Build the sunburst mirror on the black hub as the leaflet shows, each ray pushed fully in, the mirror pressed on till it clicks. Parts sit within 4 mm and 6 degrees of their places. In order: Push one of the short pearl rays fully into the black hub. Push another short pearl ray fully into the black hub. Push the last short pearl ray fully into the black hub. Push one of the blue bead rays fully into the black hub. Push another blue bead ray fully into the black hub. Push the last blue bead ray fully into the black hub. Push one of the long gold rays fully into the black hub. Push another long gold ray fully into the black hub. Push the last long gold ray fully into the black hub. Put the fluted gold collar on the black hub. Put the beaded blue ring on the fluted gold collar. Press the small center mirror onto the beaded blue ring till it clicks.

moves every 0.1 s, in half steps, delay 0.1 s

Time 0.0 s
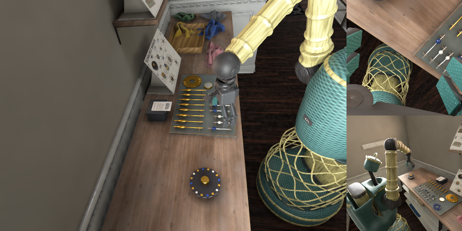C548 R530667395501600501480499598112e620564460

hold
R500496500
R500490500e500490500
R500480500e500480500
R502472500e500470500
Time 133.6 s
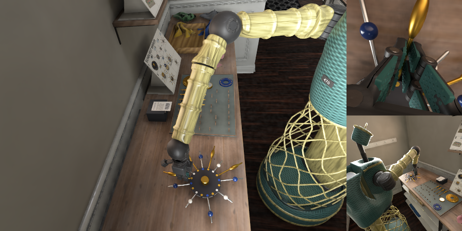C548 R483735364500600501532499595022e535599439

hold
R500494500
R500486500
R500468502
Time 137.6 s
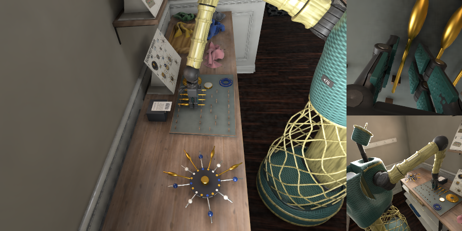C548 R503737483501600500516500599027e547575525

hold
R500500500
R500500500500500500473
hold
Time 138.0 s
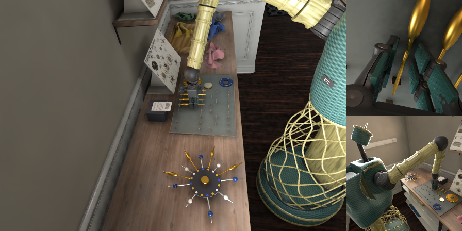C548 R503737483500600500516500599027e547575525

hold
hold
hold
hold
R500488500
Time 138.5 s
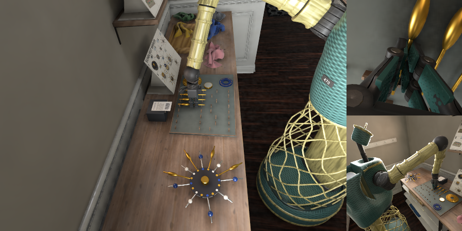C548 R503737483500600500516500599005e547575525

R500474500
R501450496
R501432490500498500500e528460517
R496436470502496500500e521468505
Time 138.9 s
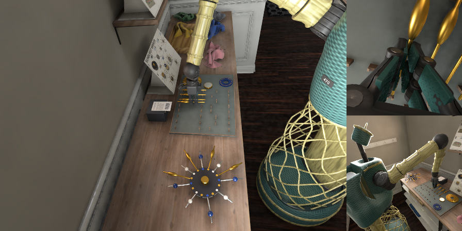C548 R503727482500600500515500599005e551569527

R489454445502494498500e501482480
R480478410500490498500e479496448
R475494382500486500500e464508424
R473500370500484500500e461516414
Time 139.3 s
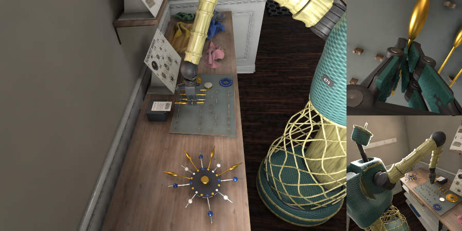C548 R500721467501600501509499600005e550567522

R475498364500484500500e463520412
R473498364498482502500e467524412
R473500364498482502500e470526411
R472500364498484500500e473532413
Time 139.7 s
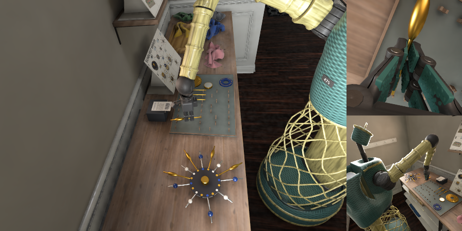C548 R493721434501600501495499600005e540573497

R472500364498484500500e475534413
R472500362498484502500e478536410
R472498362498482502500e482538410
R472498362498482500500e484544409
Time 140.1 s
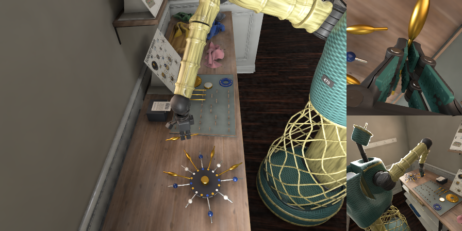C548 R487721404501600501482499598005e535581477

R473500364498484502500e488548407
R473502366498484502500e492552406
R473500366500484502500e498556404
R471498365500484502500e501564401
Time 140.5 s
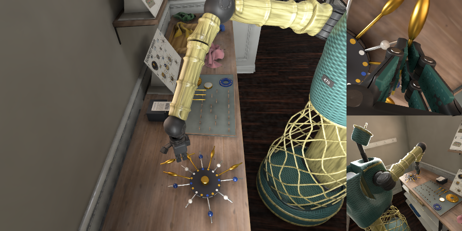C548 R481721374501600501470499595005e533593455

R471502367498482502500
R472508375498484502500
R475518386498486502500
R483536417499490504500
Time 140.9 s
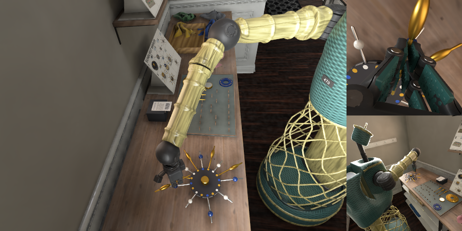C548 R475723346502600501458500591005e536610432

R490550451499494504500
R495552480
R502544500e499530496
R505528507e495516505
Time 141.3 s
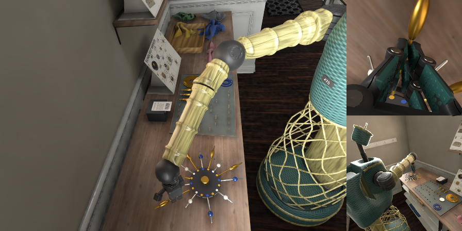C548 R474733339501600501456500590005e538620425

R507510505e495504509
R504502503e497500504
hold
hold
